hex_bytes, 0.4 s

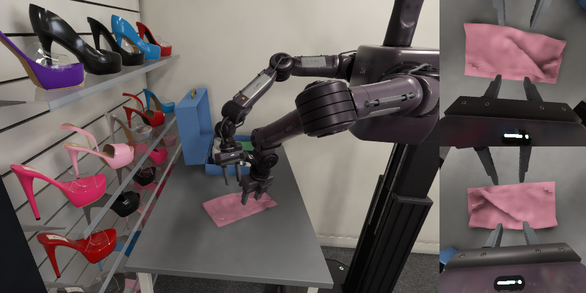R 66 543 858, 17 94 -30, -86 0 -51, 44. L 125 559 760, -13 97 23, 86 0 51, 48. Base. Camera 629, 1 42 91, 100 -2 0

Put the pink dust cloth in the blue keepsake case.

80080080080080080099A78981F9DF7F37F384C965800800800
